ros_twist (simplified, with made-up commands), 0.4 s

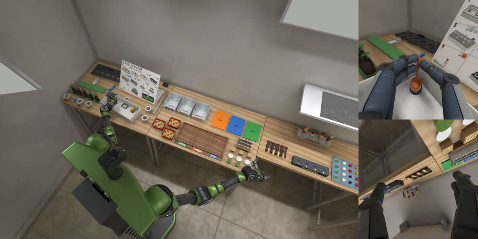R 782 -556 131, 76 3 -64, 15 96 23, 126, tips 0 -75 146, 12 74 147, -12 74 147. L 544 859 115, 53 81 -24, 84 -55 -1, 2, tips 0 10 146, 12 -9 147, -12 -9 147. Base. Camera -22 -441 1694, 41 34 -85, 64 -77 0

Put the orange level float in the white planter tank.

right_twist: {linear: {x: 0.000, y: 0.000, z: 0.000}, angular: {x: 0.00, y: 0.00, z: 0.00}}
right_gripper: {position: 0.126}
right_thumb: {thumb_x: 0.000, thumb_y: 0.000, thumb_z: 0.000}
right_index: {index_x: 0.000, index_y: 0.000, index_z: 0.000}
right_middle: {middle_x: 0.000, middle_y: 0.000, middle_z: 0.000}
left_twist: {linear: {x: 0.000, y: 0.002, z: -0.028}, angular: {x: 0.00, y: 0.00, z: 0.00}}
left_gripper: {position: 0.000}
left_thumb: {thumb_x: 0.000, thumb_y: 0.000, thumb_z: 0.000}
left_index: {index_x: 0.000, index_y: 0.000, index_z: 0.000}
left_middle: {middle_x: 0.000, middle_y: 0.000, middle_z: 0.000}
cmd_vel: {linear: {x: 0.000, y: 0.000}, angular: {z: 0.000}}
